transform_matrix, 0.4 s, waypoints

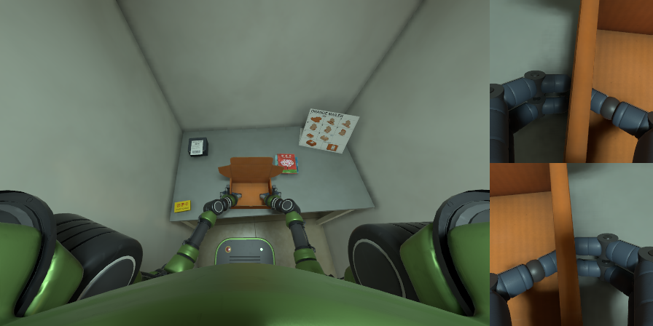R 431 -154 796, 62 -5 -79, -2 -100 5, 4, tips 0 -12 128, 12 8 130, -12 8 130. L 432 87 795, 60 6 -80, 4 -100 -4, 6, tips 0 15 129, 12 -8 129, -12 -8 129. Base. Head 0 60. Camera 95 -1 1745, 50 0 -87, 0 -100 0
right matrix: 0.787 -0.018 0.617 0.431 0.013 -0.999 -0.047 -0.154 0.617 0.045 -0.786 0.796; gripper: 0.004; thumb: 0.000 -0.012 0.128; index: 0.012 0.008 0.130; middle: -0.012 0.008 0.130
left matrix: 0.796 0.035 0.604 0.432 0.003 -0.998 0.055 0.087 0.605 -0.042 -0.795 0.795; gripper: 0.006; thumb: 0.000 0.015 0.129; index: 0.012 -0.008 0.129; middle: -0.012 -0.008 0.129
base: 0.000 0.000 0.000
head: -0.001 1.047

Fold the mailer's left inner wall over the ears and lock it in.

right matrix: 0.770 -0.011 0.638 0.469 0.020 -0.999 -0.041 -0.132 0.638 0.044 -0.769 0.802; gripper: 0.000; thumb: 0.000 0.002 0.118; index: 0.012 -0.003 0.123; middle: -0.012 -0.004 0.122
left matrix: 0.757 0.038 0.652 0.469 -0.004 -0.998 0.063 0.105 0.653 -0.050 -0.756 0.802; gripper: 0.000; thumb: 0.000 0.013 0.127; index: 0.012 -0.007 0.128; middle: -0.012 -0.007 0.129
base: 0.000 -0.001 0.000
